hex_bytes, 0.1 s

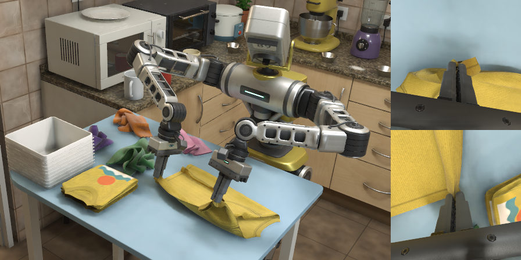R -68 862 1360, -20 96 -20, -67 -29 -69, 3. L 108 799 1152, -32 90 -29, -68 -1 73, 3. Base. Camera 906, 3 46 89, 100 -6 0

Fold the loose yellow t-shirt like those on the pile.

7FF7DB7F07BA7F57FDFAC78C8057B783684D7A4FFF800800800
